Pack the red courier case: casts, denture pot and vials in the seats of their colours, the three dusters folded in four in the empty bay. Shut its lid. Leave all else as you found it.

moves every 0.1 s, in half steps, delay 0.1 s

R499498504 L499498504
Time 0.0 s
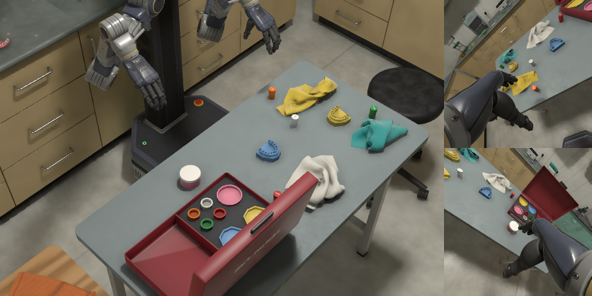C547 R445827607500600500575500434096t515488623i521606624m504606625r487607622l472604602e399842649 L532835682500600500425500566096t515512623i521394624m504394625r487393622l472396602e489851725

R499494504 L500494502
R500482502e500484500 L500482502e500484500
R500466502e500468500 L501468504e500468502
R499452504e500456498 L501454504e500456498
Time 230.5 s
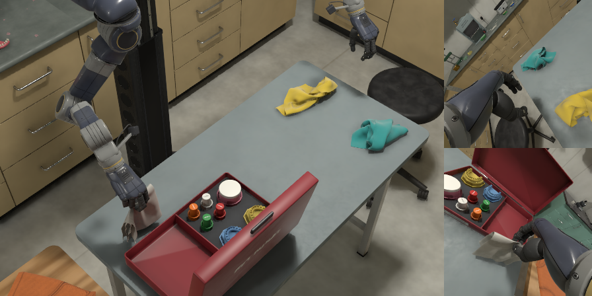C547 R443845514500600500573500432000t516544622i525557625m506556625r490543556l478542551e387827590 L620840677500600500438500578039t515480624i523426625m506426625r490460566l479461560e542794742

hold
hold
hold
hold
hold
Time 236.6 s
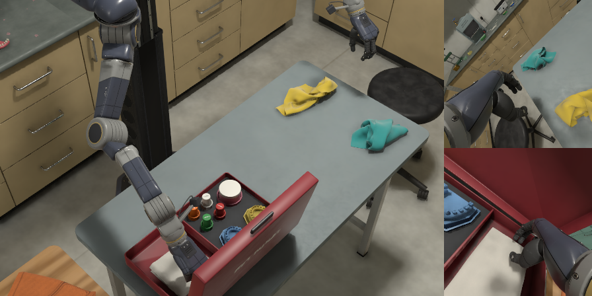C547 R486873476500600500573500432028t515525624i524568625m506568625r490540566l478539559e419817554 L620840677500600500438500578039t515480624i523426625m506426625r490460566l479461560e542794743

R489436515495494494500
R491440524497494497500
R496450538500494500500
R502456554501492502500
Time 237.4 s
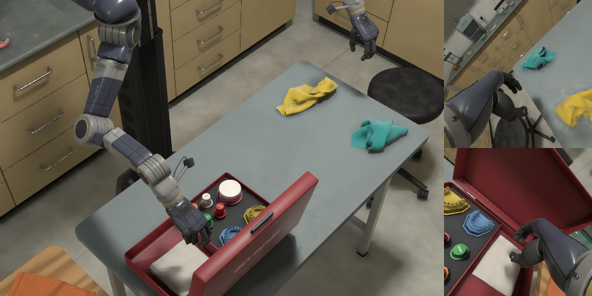C547 R485850493502600497579496439028t515525624i524568625m506568625r490540566l478539559e408820561 L620840677500600500438500578039t515480624i523426625m506426625r490460566l479461560e542794743

R509468574504492502500
R509474564503492503500
R508478552503492503500
R503486534
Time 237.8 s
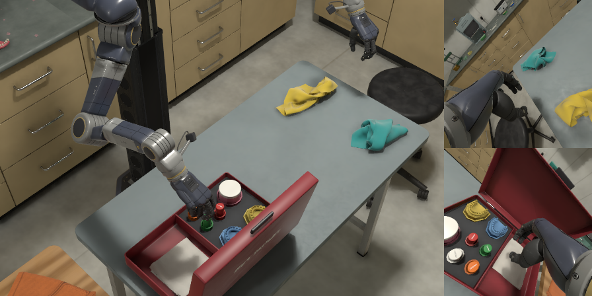C547 R488843509501600498582499443028t515525624i524568625m506568625r490540566l478539559e406822564 L620840677500600500438500578039t515480624i523426625m506426625r490460566l479461560e542794743

R500494516503498500500
hold
hold
hold
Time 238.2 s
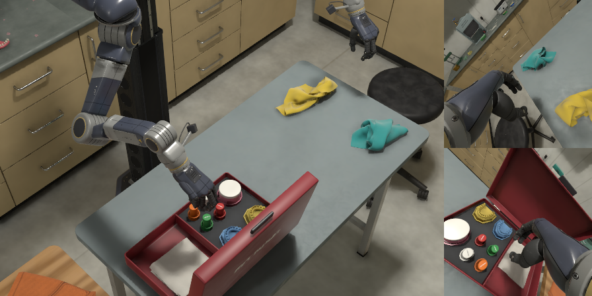C547 R488841514500600500584500445028t515525624i524568625m506568625r490540566l478539559e406823564 L620840677500600500438500578039t515480624i523426625m506426625r490460566l479461560e542794743

hold
L484506500500512500500
L469516501500524500500t500499500i500501500m500501500
L454524503500528500500
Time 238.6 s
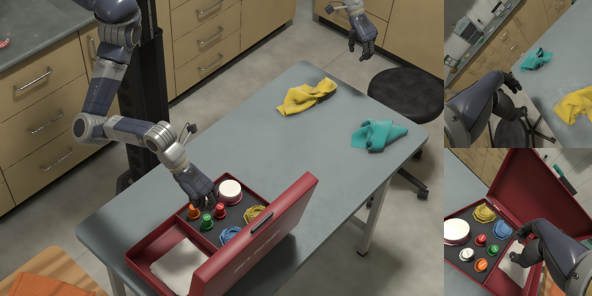C547 R488841513500600500584500445028t515525624i524568625m506568625r490540566l478539559e406823564 L618841677500600501443499582039t515480624i523426625m506426625r490460566l479461560e542794743

L442530503500530500500t500498500i501500500m500499500
L435534502499530498500t500499500i500501500m500501500
L432538501500528500500i500499500m501500500e464524510
L430542503498528501500t500495499i500502500m500502500l500500499e464520510
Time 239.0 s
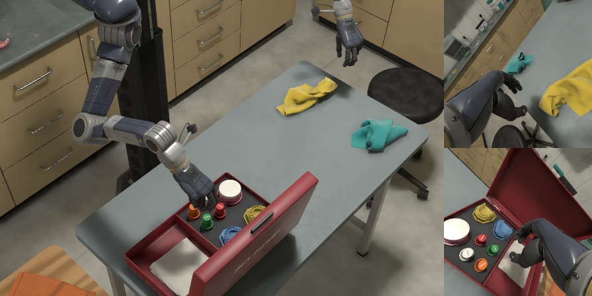C547 R488841513500600500584500445028t515525624i524568625m506568625r490540566l478539559e406823564 L606848677501600500462500593037t515479624i524427625m506427625r490460566l479461560e535800744

L430544503498530501500t500499500m500502500l500501500
L436542503500530500500t500496500i500502500
L443542502500528500500t500501500
L449544502501522502500
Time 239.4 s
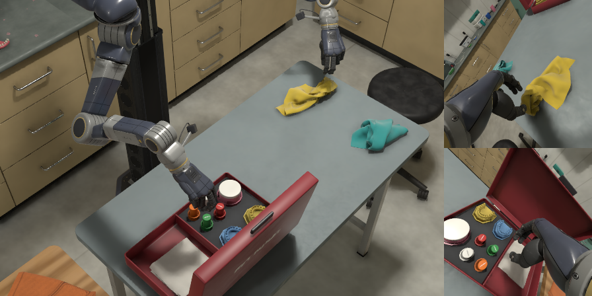C547 R488841513500600500584500445028t515525624i524568625m506568625r490540566l478539559e406822564 L591858678501600500484500599032t515476624i524429625m506429625r490460566l478461560e526805746

L456546501501518502500t500502500
L460548503500516500500
L463550503500514500500e480516496
L470546502500514500500e490512495
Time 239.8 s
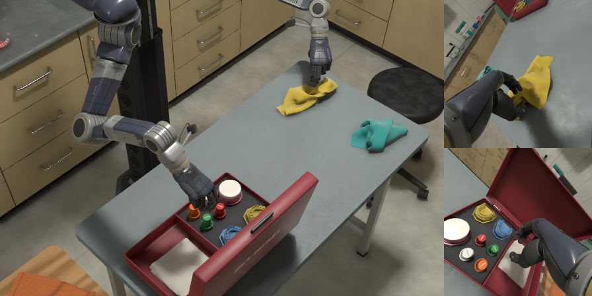C547 R488841513500600500584500445028t515525624i524568625m506568625r490540566l478539559e406822564 L582869678501600500497500600033t515477624i524429625m506429625r490460566l478462560e521810745

L477542501498514501500e496512493
L486534502
L496526501500502500500
L498522501
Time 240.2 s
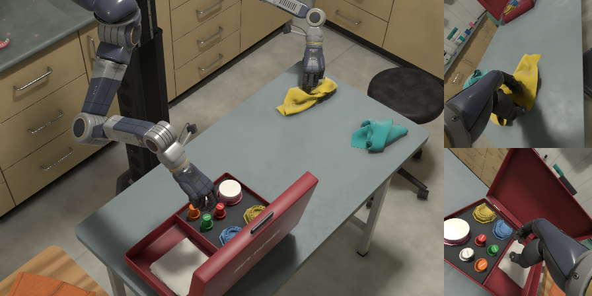C547 R488841513500600500584500445028t515525624i524568625m506568625r490540566l478539559e406822564 L578877678500600499505501600033t515477624i524429625m506429625r490460566l478462560e519813744

L498520501
L498514501
L498510501
L498506501
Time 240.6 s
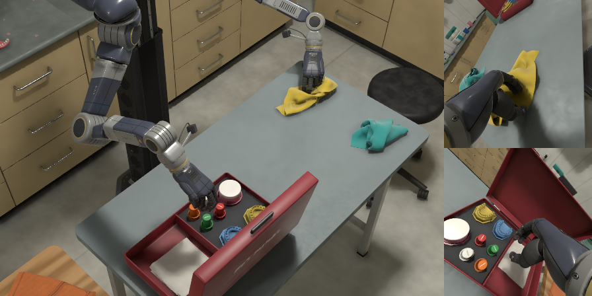C547 R488841513500600500584500445028t515525624i524568625m506568625r490540566l478539559e406822564 L578881678500600500505500600033t515477624i524429625m506429625r490460566l478462560e518815743

hold
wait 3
Lt500497500i500501500m500501500
Lt501489498i500505499m500505499r500500498l501499498
Lt502481495i499509498m500509497r500500497
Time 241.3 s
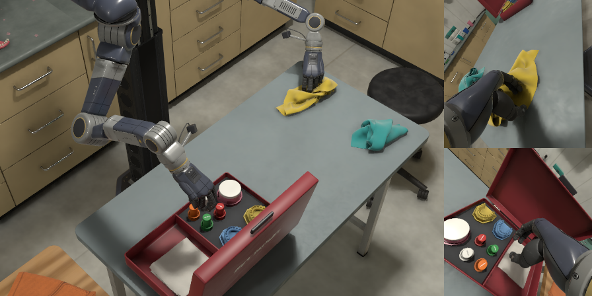C547 R488841513500600500584500445028t515525624i524568625m506568625r490540566l478539559e406822564 L578882678500600500505500600031t515476624i524429625m506429625r490460566l478461560e518815742

Lt502480494i499510498m500510497l501499497
R498498501 Li499508498m500507498r500500497
Lt500493498i500505499m499505499r500500497l500500498
Lt500496500i500504500m499504500r500500497l500500498
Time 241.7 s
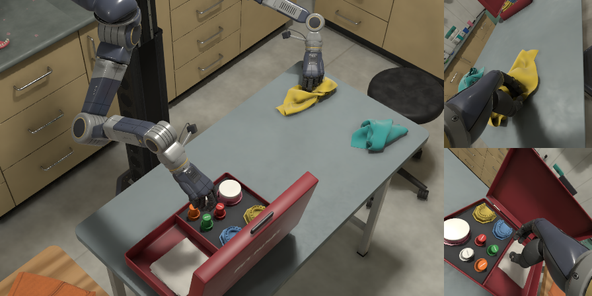C547 R488841513500600500584500445028t515525624i524568625m506568625r490540566l478539559e406822564 L578882678500600500505500600001t517456619i523440623m506440622r490460562l479460556e518815742

Li500504500r500500497l500500498
Lt500495499i499505499m500505499l500499498
Lt500493498i499507498m500507498r500499497l500499498
Ll500499498
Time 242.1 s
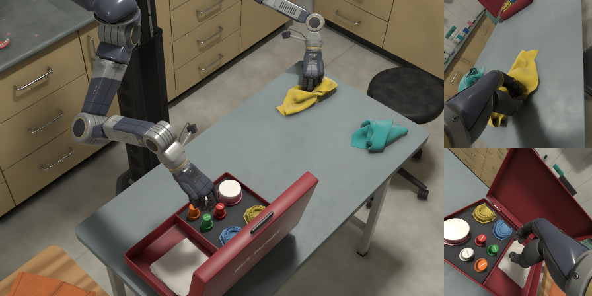C547 R488841513500600500584500445028t515525624i524568625m506568625r490540566l478539559e406822564 L578882678500600500505500600000t517455620i523441624m506441623r490460559l479460554e518815742

Lt500492497i499507498l500499498
L498498501t500491497i499508498m500507497r499499499
Ll500499499
Lm500508497r499499499
Lt500490496i499509497r500498499
hold
Lm500508497
Lt500489496
Li499509497m499509496
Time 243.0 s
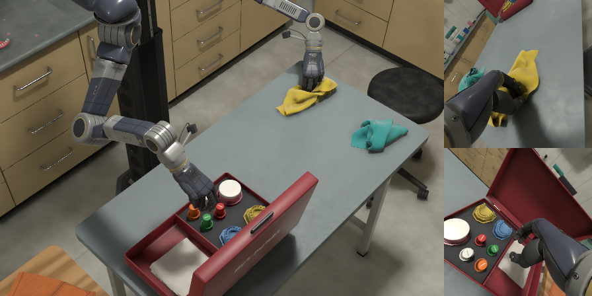C547 R488841513500600500584500445028t515525624i524568625m506568625r490540566l478539559e406822564 L578882678500600500505500600000t517456621i523442625m506442625r490457556l478458551e518815742

Lm499509496
L497498500i498510497
L498494501t500488495
L498490501i498510496m500509496
L500484500
L499478498i499510496
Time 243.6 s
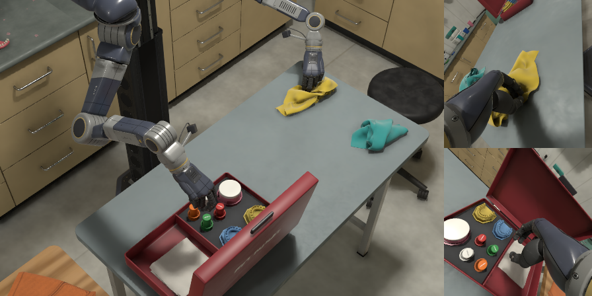C547 R488841513500600500584500445028t515525624i524568625m506568625r490540566l478539559e406822564 L578881678500600500505500600000t517456622i523442625m506443625r490457556l478458551e518815743

L496466495
L493456492
L495456491t500487495e508480512
L496466493
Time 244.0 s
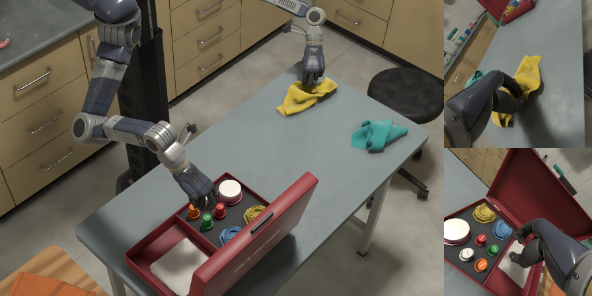C547 R488841513500600500584500445028t515525624i524568625m506568625r490540566l478539559e406822564 L578874677500600500505500600000t518456622i524442625m506443625r490457556l478458551e518813744

L497482497
Lm499510495
Li498511496
hold
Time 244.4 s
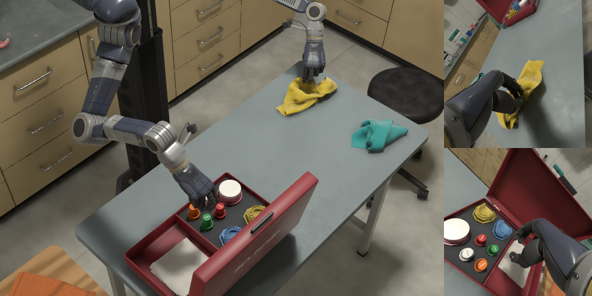C547 R488841513500600500584500445028t515525624i524568625m506568625r490540566l478539559e406822564 L577869676500600500505500600000t518456622i524442625m506443625r490457556l478458551e519810746

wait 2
L497484497497496503500
L496468493494494502500
L495454488493492504500
L494444484493490504500
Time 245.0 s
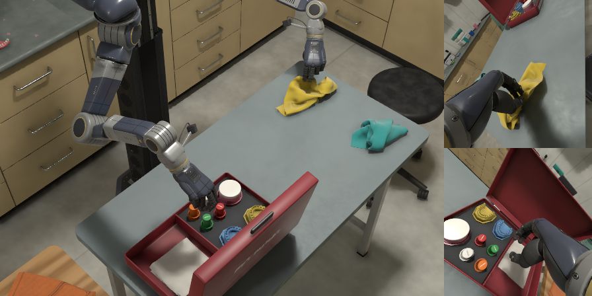C547 R488841513500600500584500445028t515525624i524568625m506568625r490540566l478539559e406822564 L577866675499600498503502600000t518456622i524442625m506443625r490457556l478458551e519810746

L494434481493490504500
L494428481491492505500e511480512
L493424480491492505500
L493424480493492504500
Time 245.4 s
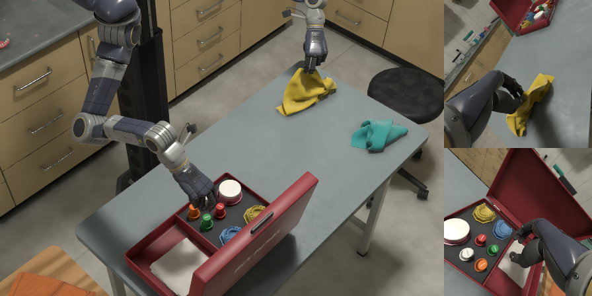C547 R488841513500600500584500445028t515525624i524568625m506568625r490540566l478539559e406822564 L576852671496600491496508600000t518456622i524442625m506443625r490457556l478458551e519807748

L491428478493492504500
L491432478492492507500
L492434475491492505500e515482505
L490438474491490505500e514482504
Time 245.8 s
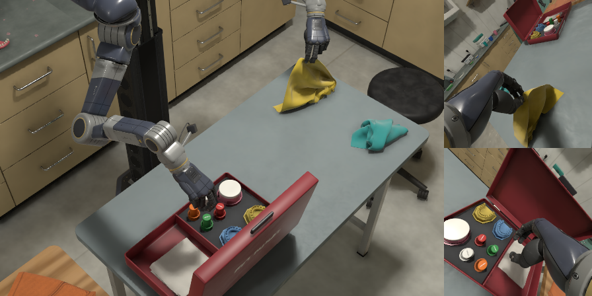C547 R488841513500600500584500445028t515525624i524568625m506568625r490540566l478539559e406823564 L575836666493599486489513598000t518456622i524442625m506443625r490457556l478458551e522804749

L487438474491490505500e513484502
L486438472491492505500e516486500
L486438469490492506500e518486500
L488438471490490506500e518486500
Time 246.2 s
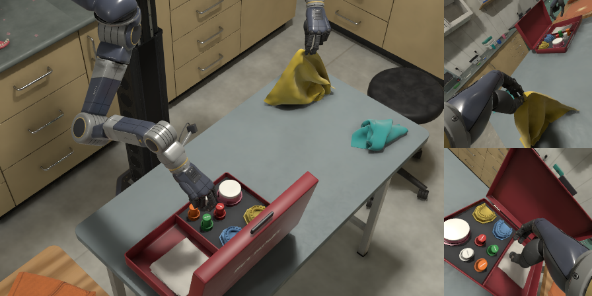C547 R488841513500600500584500445028t515525624i524568625m506568625r490540566l478539559e406822564 L572822660491597479481519596000t518456622i524442625m506443625r490457556l478458551e525800750

L486440469490492506500e520482501
L486442469490492504500
L485444471490490504500
L484446469491490505500
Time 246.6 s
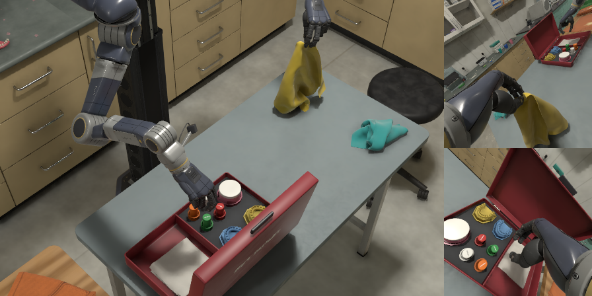C547 R488841513500600500584500445028t515525624i524568625m506568625r490540566l478539559e406823564 L570809652488595471474525593000t518456622i524442625m506443625r490457556l478458551e529796750

L482452471490492506500
L483458472490492506500
L483466472493492504500e517476498
L481472469496494501500e521474497
